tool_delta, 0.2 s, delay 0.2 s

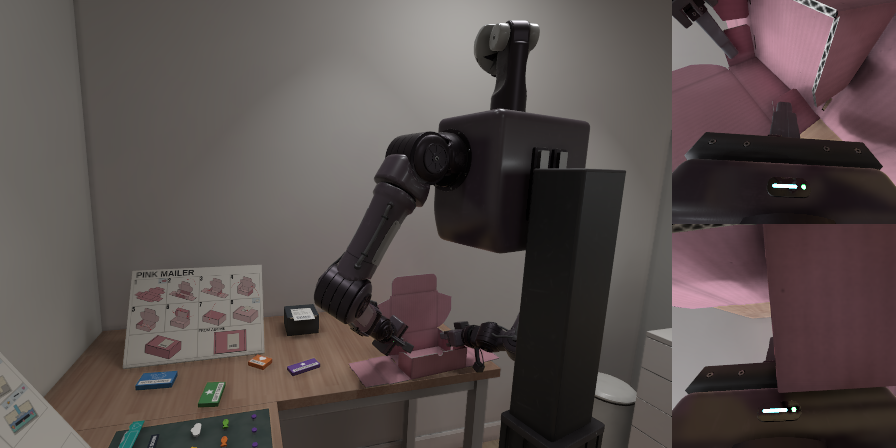R 383 545 1102, -33 41 85, -93 0 -36, 2. L 222 546 1051, 48 58 65, -60 76 -24, 0. Base. Camera 602, 0 15 99, 100 -2 0

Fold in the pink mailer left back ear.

R501501501499498499499 L495517427496493503501 B500500500
